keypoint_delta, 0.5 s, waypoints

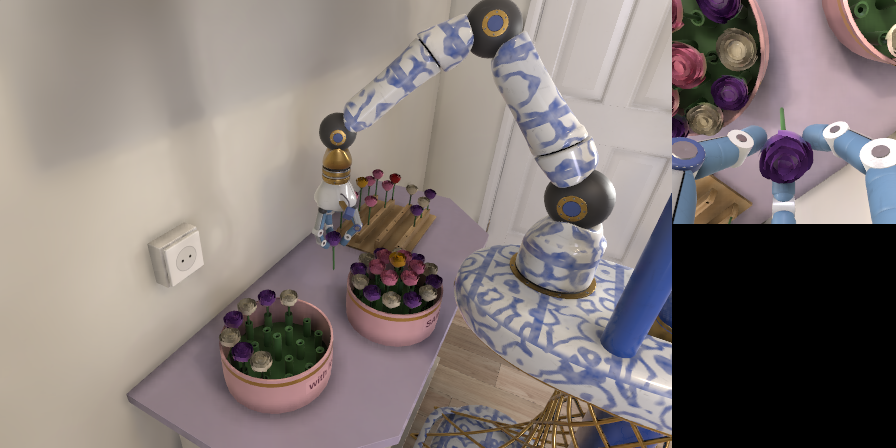R 11 527 811, -1 100 0, -98 -1 22, 31, tips 0 -23 146, 21 12 147, -20 11 146. Base. Camera 725, 2 52 86, 100 -3 0

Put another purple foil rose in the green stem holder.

R454500390487500501514500493t500502499i497497498m504499498 B500500500
